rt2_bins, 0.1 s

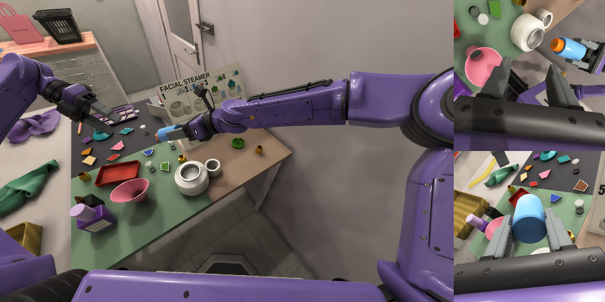R 478 179 237, 14 89 -43, 92 -28 -27, 45. L 487 382 253, -12 -72 -69, 12 -70 71, 52. Base. Camera 127 3 567, 64 2 -77, 4 -100 0

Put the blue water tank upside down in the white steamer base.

0 129 123 126 111 104 149 146 127 133 127 148 131 140 113 128 128 128
